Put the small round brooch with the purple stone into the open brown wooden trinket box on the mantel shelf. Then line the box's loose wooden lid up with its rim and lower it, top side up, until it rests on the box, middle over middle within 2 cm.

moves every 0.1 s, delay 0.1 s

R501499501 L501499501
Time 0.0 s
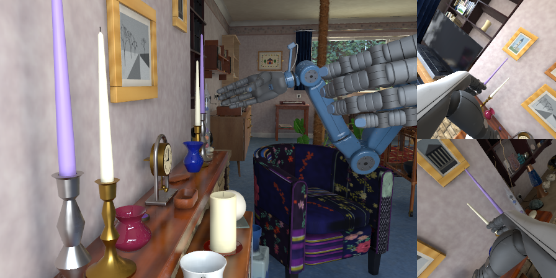C509 R525507565421529446447511584136t521485675i530648677m506649678r482650673l460647646e658573599 L554498373437525574577502564136t521515675i530352677m506351678r482350673l460353646e676574380

Li499500500m500502500
Li497500500m500527498r500515502l500503502
Li494500500m500563479r501559491l502531509
Li493500499m502578446r502584458l509576494
Lm503557438r503573424l511587455
Lm503525455r501535432l506556432
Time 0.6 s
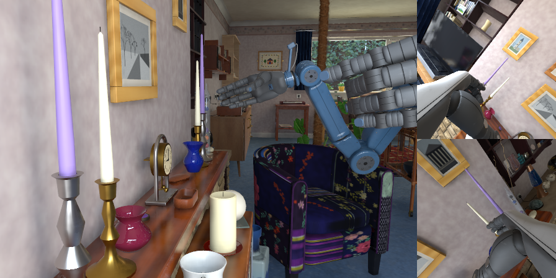C509 R525507565421529446447511584136t521485675i530648677m506649678r482650673l460647646e658573599 L554498373438525574577502564104t521516675i523354677m507426642r484425648l466409651e676574380

Lm501505482r501507463l502517450
Lm500502491l501500480
Li499499500m500500494r501499498l501499494
L498502506497502502500t500497501i499502500m500500495l501499495
L492506514493504505500t500493501i500506500
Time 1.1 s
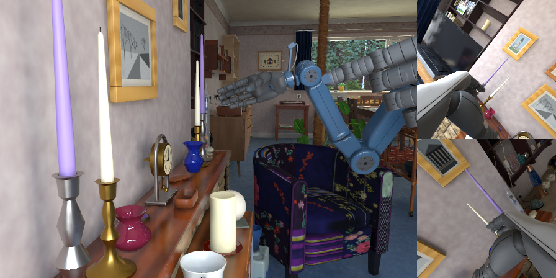C509 R525507565421529446447511584136t521485675i530648677m506649678r482650673l460647646e658573599 L554498373438525574577502564097t521516675i521356678m509438607r486443595l470445588e676574380

L484512522488507509500t500490501i500509500
R501500501 L476517527483509512500t500489501i500510500
L471520527480511514500t500490500i500510500
L470521526479511515500t500489500i500510500
L470520524480512515500t500489500i500510500e484502506
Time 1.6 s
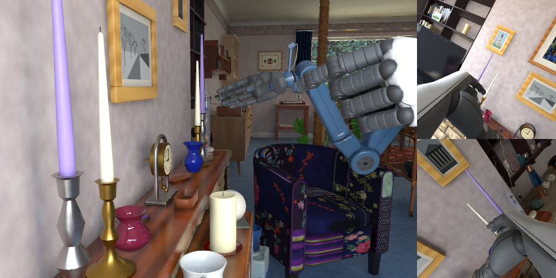C509 R525507565421529446447511584136t521485675i530648677m506649678r482650673l460647646e658573599 L543506384444535575582532547075t522501677i521371678m509438606r486443594l470445585e673576385

L470520523480511515500t500489500i500510500e481500504
L469519524479511515500t500489500i500511500e478499502
L469521527479511515500t500490500i500511500e477498502
L470521530479511514500t500490500i500511500e474498503
L470522532479511514500t500490500i500511500e473498505
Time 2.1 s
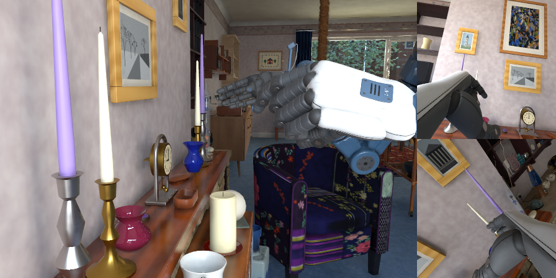C509 R525507565421529446447511584136t521485675i530648677m506649678r482650673l460647646e658573599 L527518397448548571576564512050t522484677i521388678m509438606r486443594l470445585e662576386

L471522535479511515500t500490500i500506500
L471522538479512515500t500490500i500505500
L472523540479512514500t500502500i500501500
L472523541479512514500t500495499i500510499m500500498r500500498l500500498
L473523541479512515500t500499500i500502500m501500500r500500499l500500499
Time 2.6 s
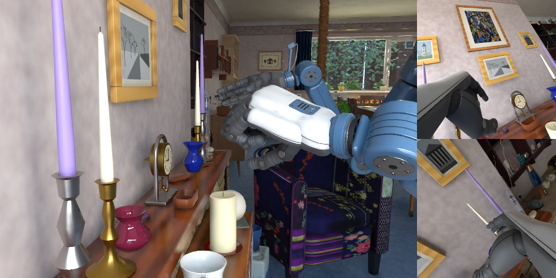C509 R525507565421529446447511584136t521485675i530648677m506649678r482650673l460647646e658573599 L512531415449559562556578471036t522474677i522396678m509438605r486443594l470445585e648574388

L473522540479512515500t500495500i500502500m500500501
L474521538479511515500t500499500i500501500r500500501
L474521536479511514500t501490498i501511498m500500498r500500498l501500498
L474520533479512514500t500499500i499500500m500499500r500500501l501500500
L474520529479512515500t500497500i500501500
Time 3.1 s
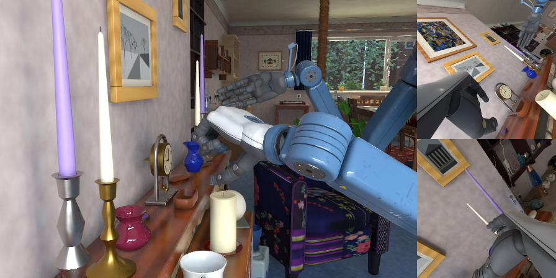C509 R525507565421529446447511584136t521485675i530648677m506649678r482650673l460647646e658573599 L497543433444566550526571435023t522466676i522405677m509438604r486443592l470445583e633569390

L473519525479512515500t499503501i499494501m500500502
L473519522479512514500l500500501
L472518518479512514500
L472519515478512515500
L470519512478511515500
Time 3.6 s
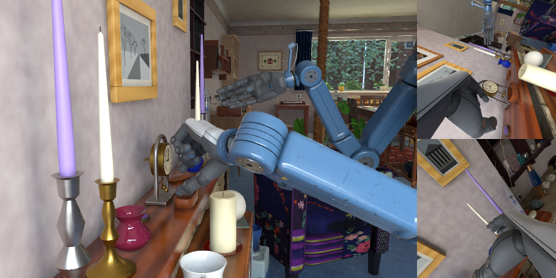C509 R525507565421529446447511584136t521485675i530648677m506649678r482650673l460647646e658573599 L482554444436566538494545411027t521468677i522400678m509438606r486443594l470445585e617561391

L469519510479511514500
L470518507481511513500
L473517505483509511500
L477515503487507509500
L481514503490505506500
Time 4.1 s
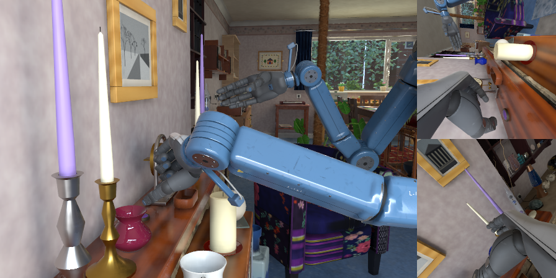C509 R525507565421529446447511584136t521485675i530648677m506649678r482650673l460647646e658573599 L467564448427561529470510405027t521468677i522400678m509438606r486443594l470445585e604551395

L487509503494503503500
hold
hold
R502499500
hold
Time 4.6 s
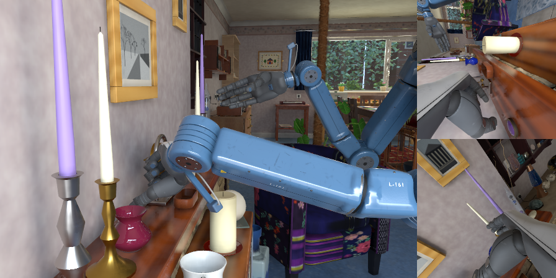C509 R525507565421529446447511584136t521485675i530648677m506649678r482650673l460647646e658573599 L462567448425560528466502406027t521468677i522400678m509438606r486443594l470445585e601549396

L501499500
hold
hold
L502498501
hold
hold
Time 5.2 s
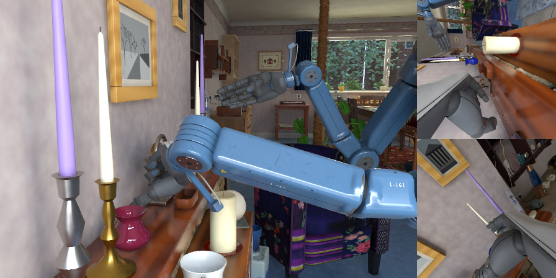C509 R525507565421529446447511584136t521485675i530648677m506649678r482650673l460647646e658573599 L462567448425560528466502406027t521468677i522400678m509438606r486443594l470445585e601549396

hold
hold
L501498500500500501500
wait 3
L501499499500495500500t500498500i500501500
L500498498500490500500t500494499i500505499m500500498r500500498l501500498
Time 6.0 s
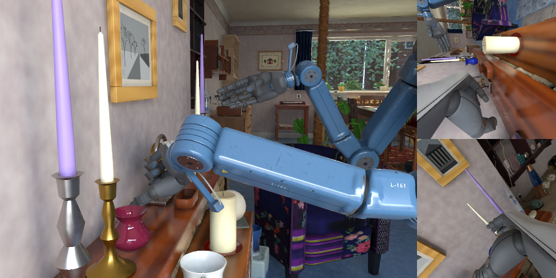C509 R525507565421529446447511584136t521485675i530648677m506649678r482650673l460647646e658573599 L462567448424560526468502405027t521468677i522400678m509438606r486443594l470445585e602550396

L501497496500484501500t500498500i500501500m500500499r500500499l501500500e515516503
L502495495499480502500t500495499i500505499m500500498r500500498l500500499e519519504
L503496495499478502500t500502501i500498501m500500501r500500501l500500501
L502495495499477503500
L501497494500477503500
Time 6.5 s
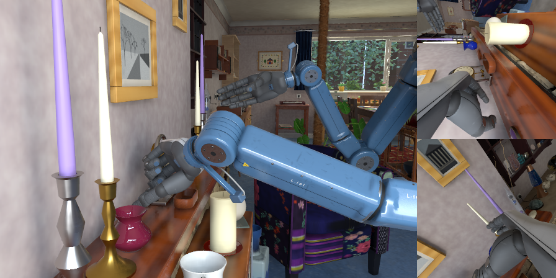C509 R525507565421529446447511584136t521485675i530648677m506649678r482650673l460647646e658573599 L461565444419559499502501400024t521465677i522402678m509438605r486443593l470445584e611558397

L500498495500477503500i499500500
L500500494499477502500e511518530
L499500494499477502500e508518538
L498501494499476503500
L498502494498476503500
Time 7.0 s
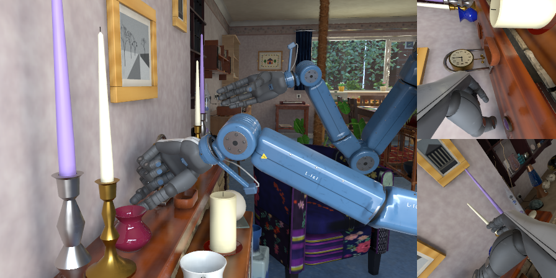C509 R525507565421529446447511584136t521485675i530648677m506649678r482650673l460647646e658573599 L460566439424557468540502408025t521466677i521401678m509438605r486443594l470445585e617567411

L498503494498476502500e501508537
L499504495498477502500e497503525
L498503494498477502500e493499518
L498503495498477502500e490497516
L498501495499480502500e488494513
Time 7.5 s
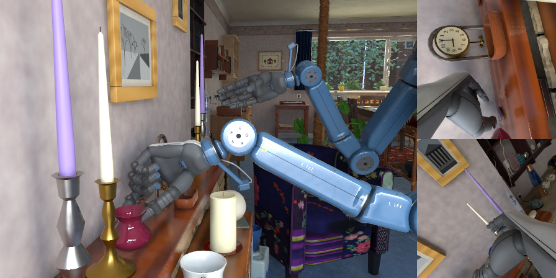C509 R525507565421529446447511584136t521485675i530648677m506649678r482650673l460647646e658573599 L460568434442555440573502432025t521466677i521401678m509438605r486443594l470445585e616569423

L499501496499483502500e489493509
L500501496499487501500e489493506
L499500498499491501500e490494504
L500500498499495500500
hold
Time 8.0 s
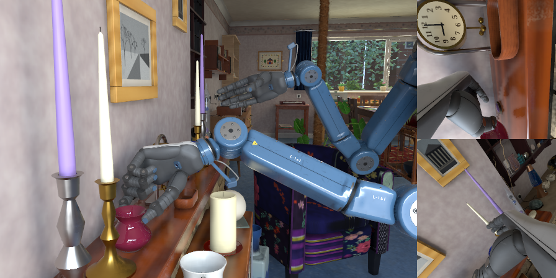C509 R525507565421529446447511584136t521485675i530648677m506649678r482650673l460647646e658573599 L460568431455553429585503448025t521466677i521401678m509438605r486443594l470445585e612567426

L501499500
hold
hold
L500502500498500502500e499498495
L499504499497500503500e499498491
L499506498496500503500e499498489
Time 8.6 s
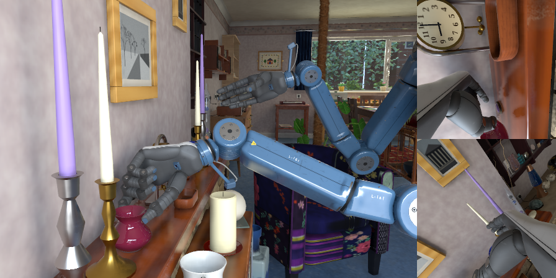C509 R525507565421529446447511584136t521485675i530648677m506649678r482650673l460647646e658573599 L459569431454551427586503448025t521466677i521401678m509438605r486443594l470445585e612566424

L498505498496501503500e499498489
L499505499496501503500e500499493
L499505498496500503500
L499505498497500503500
L499506498497500502500
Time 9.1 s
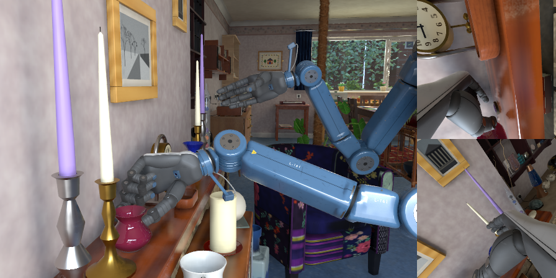C509 R525507565421529446447511584136t521485675i530648677m506649678r482650673l460647646e658573599 L458572430452543424585504448025t521466677i521401678m509438605r486443594l470445585e613567421

L499505498498500502500
L499505499
L500505498499500501500
L500505498
L500504499
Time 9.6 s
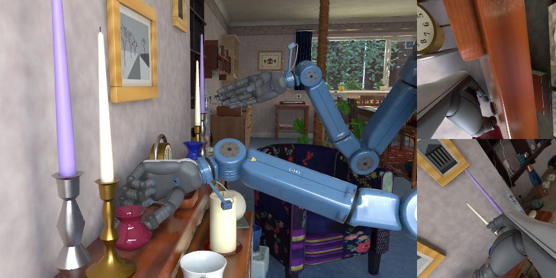C509 R525507565421529446447511584136t521485675i530648677m506649678r482650673l460647646e658573599 L457575429451541423585504448025t521466677i521401678m509438605r486443594l470445585e613567421

L501503499
L501504500
L501505499
L501499500t503500500
hold
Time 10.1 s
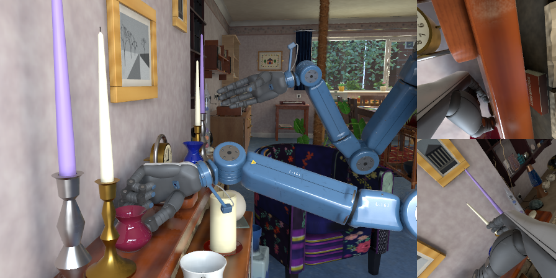C509 R525507565421529446447511584136t521485675i530648677m506649678r482650673l460647646e658573599 L457576429451540423585504448025t518466677i521401678m509438605r486443594l470445585e614567421

Lt504499499
Lt504499499
hold
Lt504499500
Lt504499501
L500500498
L499500497t503500501i500503500
L499501497t501497500i500507500
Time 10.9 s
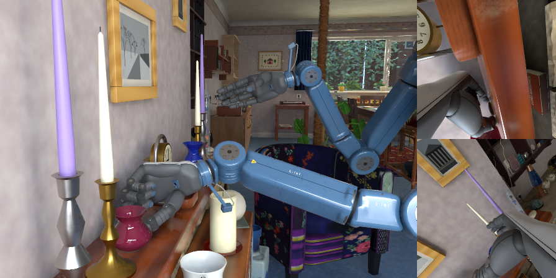C509 R525507565421529446447511584136t521485675i530648677m506649678r482650673l460647646e658573599 L457576429451540423585504448024t520465677i521402678m509438605r486443594l470445585e613567421

L500502498t501495500
Li500507500
L501501499t502495500i500507500
Lt503495500i501507500
Lt503498500i501504499
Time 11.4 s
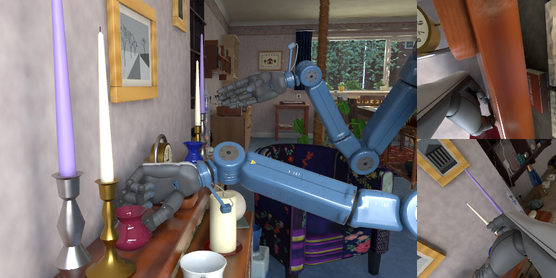C509 R525507565421529446447511584136t521485675i530648677m506649678r482650673l460647646e658573599 L457576428451540423585504448017t519462677i521410679m509438605r486443594l470445585e613567421

Lt503494499i501506498m499500499r500500499l501500499
Lt503490498i501510497m500501495r500500496l501500496
Lt503488497i501511497
Lm500500495r500500496l501499496
Lt503488498i502512497m500500495r500500496l501499496
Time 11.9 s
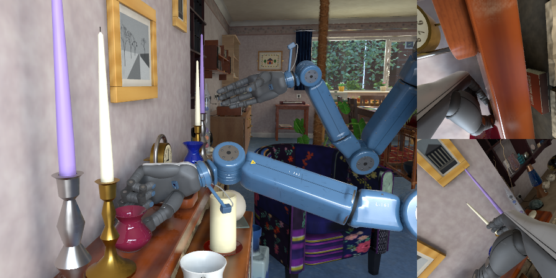C509 R525507565421529446447511584136t521485675i530648677m506649678r482650673l460647646e658573599 L456576428451540423585504448015t519461676i522411678m509439601r486443590l470444581e613567421

L501499500504500497500r500500496
L500498499508500494500m500500496r500499496l500499497
L500497499512500491500m500500496r500499496l500499497
L501497499515500489500
L501496499516501489500m500500496r499499496l500499497
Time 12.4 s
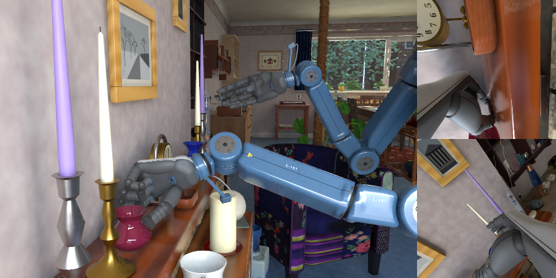C509 R525507565421529446447511584136t521485675i530648677m506649678r482650673l460647646e658573599 L456575428456556430586502448015t519461677i521411679m509438594r486442584l470443576e610564420

L501497501516501488500t503489497m500500496l500499497
L502498502517500489500
L503498504516501489500m500499497r500498498l500499498
L507495509511504492500
L511492514505508495500
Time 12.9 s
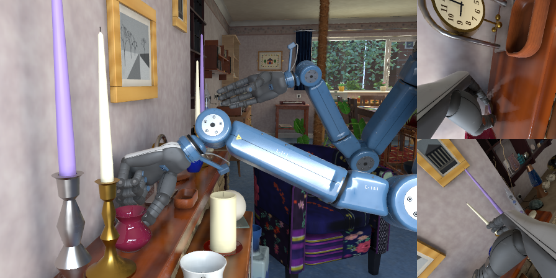C509 R525507565421529446447511584136t521485675i530648677m506649678r482650673l460647646e658573599 L458574430466578448584501446015t520461676i522411679m510437589r486440580l469441572e603559420

L517490519502513497500t501489498m500499499r499498499
L521488521502517497500
L524489521502519497500
L524489520503520496500
L525490520503520496500
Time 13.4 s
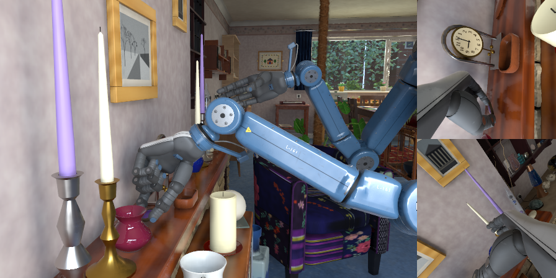C509 R525507565421529446447511584136t521485675i530648677m506649678r482650673l460647646e658573599 L468570442457581461565499424016t521461677i522411679m510436589r485439579l469441572e607561412

L525488520503520496500
L526487521503520496500
L526485521503520496500
L524486522502520495500
L521487523502520495500e490492499
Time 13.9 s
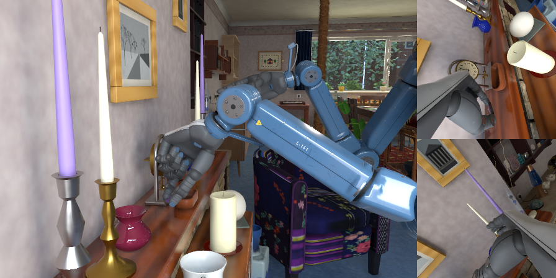C509 R525507565421529446447511584136t521485675i530648677m506649678r482650673l460647646e658573599 L480564453451585480535498407016t521461677i522411679m510436589r485439579l469441572e609560404

L516489526503520495500
L513492528503520495500
L508495528503520496500
L505499528502519496500
L502502525502517496500
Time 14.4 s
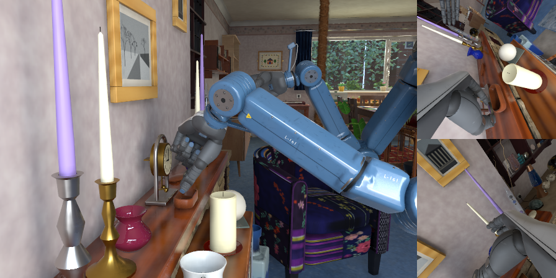C509 R525507565421529446447511584136t521485675i530648677m506649678r482650673l460647646e658573599 L486562468453588499502500400016t521461677i522411679m510436589r485439579l469441572e603555406

L500504521502515497500t500489497
L498507515502511498500
L496507510502507499500
L498505505501504499500
hold
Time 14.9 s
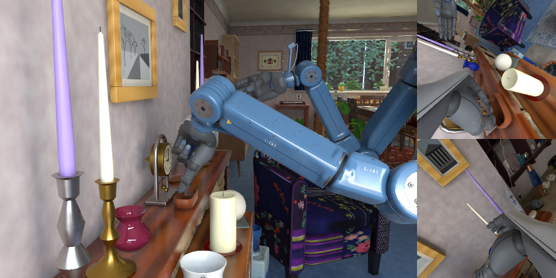C509 R525507565421529446447511584136t521485675i530648677m506649678r482650673l460647646e658573599 L485565475457590509484503401016t520461676i522411679m510436589r485439579l469441572e598552410

Lt500492499i502510498
Lt499495499i501507498m500500502r500500501l501500502
Lm500501504r500501503l501501503
L501501501501500503500t500494499m500501505r500501503
L502503501501500506500r500501503l501501503
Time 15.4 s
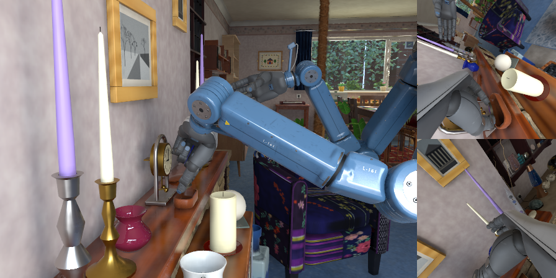C509 R525507565421529446447511584136t521485675i530648677m506649678r482650673l460647646e658573599 L485565476456589510484503401016t519462677i522411679m510437592r485440582l469442574e598552410

L503506500501500508500t501493499
L503505499501500508500m499500501
L502505500501499507500m499500501
L501505500501499506500
L502506500500500504500
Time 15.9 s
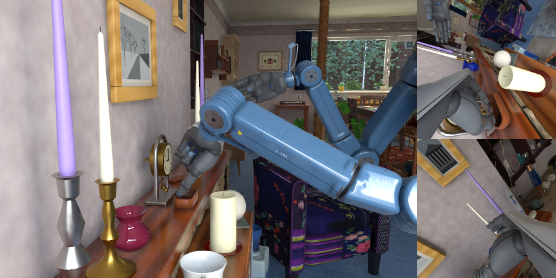C509 R525507565421529446447511584136t521485675i530648677m506649678r482650673l460647646e658573599 L485568476445583511484503401016t519461677i522411679m509438594r485440584l469442576e605558408

L502506500
L501505500500500501500
L501505500
L501505500
L501505500
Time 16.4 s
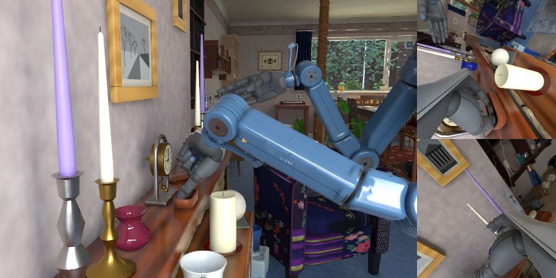C509 R525507565421529446447511584136t521485675i530648677m506649678r482650673l460647646e658573599 L485571476444582511484502401016t519461677i522411679m509438594r485440584l469442576e607559408

L501505500
L501504500
L501504500e500502506
L501504500
L501505501
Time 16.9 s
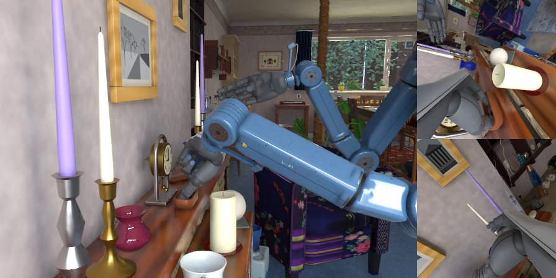C509 R525507565421529446447511584136t521485675i530648677m506649678r482650673l460647646e658573599 L485573476444582511484503401015t519461677i522411678m509438594r485440584l469442576e608560409

L501499500t502492498i501509498r500500499l501500500
Lm500499499r500500498l501500499
Lm500499498l501500498
Lr500499498l500499498
hold
hold
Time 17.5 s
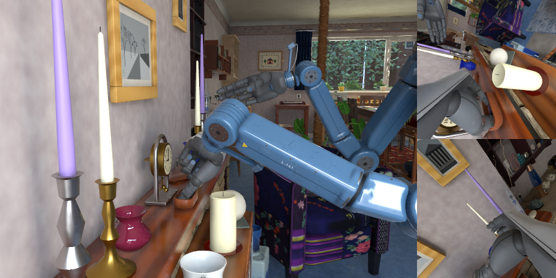C509 R525507565421529446447511584136t521485675i530648677m506649678r482650673l460647646e658573599 L485573476444582511484502401016t520461676i522411679m509437592r486440582l469441574e607560409

Lt501495500i501505499
L501498500t500499500i500501500
Lt500501500i500499500r500501500
hold
Lt500501500i500499500
Lt500501500
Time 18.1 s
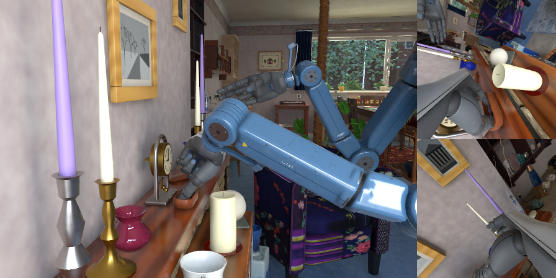C509 R525507565421529446447511584136t521485675i530648677m506649678r482650673l460647646e658573599 L485573476444582511484502401018t519462677i522410679m509437592r486440582l469441574e607560409

Lt500505500i499495500
Lt500506500i499494500
hold
Lt500507500i499493500
hold
